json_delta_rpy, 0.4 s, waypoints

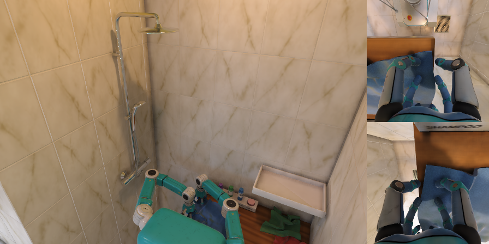R 493 111 16, 0 6 -100, -71 -71 -4, 44, tips 0 -29 123, 28 0 123, 0 28 123, -28 0 123. L 337 120 15, 1 0 -100, -70 71 -1, 43, tips 0 28 123, 28 0 123, 0 -28 123, -28 0 123. Base. Camera -615 -357 1357, 77 42 -49, 47 -88 0

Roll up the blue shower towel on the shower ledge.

{"right": {"position": {"x": -0.3, "y": 0.5, "z": -3.2}, "rotation": {"roll": 0.4, "pitch": 0.4, "yaw": 0.0}, "grip": 0.27, "thumb": {"thumb_x": 0.0, "thumb_y": 5.0, "thumb_z": 0.0}, "index": {"index_x": -4.1, "index_y": 0.0, "index_z": 0.8}, "middle": {"middle_x": 0.0, "middle_y": -5.1, "middle_z": -0.1}, "ring": {"ring_x": 5.0, "ring_y": 0.0, "ring_z": 0.0}}, "left": {"position": {"x": 0.4, "y": 1.0, "z": -2.1}, "grip": 0.27, "thumb": {"thumb_x": 0.0, "thumb_y": -5.0, "thumb_z": 0.0}, "index": {"index_x": -3.9, "index_y": 0.0, "index_z": -0.1}, "middle": {"middle_x": 0.0, "middle_y": 3.8, "middle_z": -0.2}, "ring": {"ring_x": 5.0, "ring_y": 0.0, "ring_z": 0.0}}}
